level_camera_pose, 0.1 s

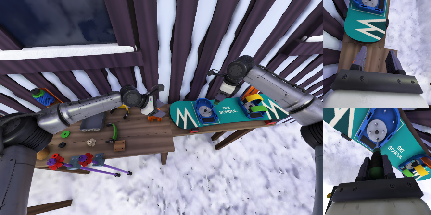R 313 436 380, 0 100 0, 55 0 84, 29. L -5 454 306, 70 71 8, 11 0 -99, 50. Base. Head -6 55. Camera 662, 0 82 57, 100 0 0
R578609345500600500555500584029 L499614326570571508511500401050 B500500500 E500500

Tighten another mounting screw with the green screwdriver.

R578608345500600500518500598000
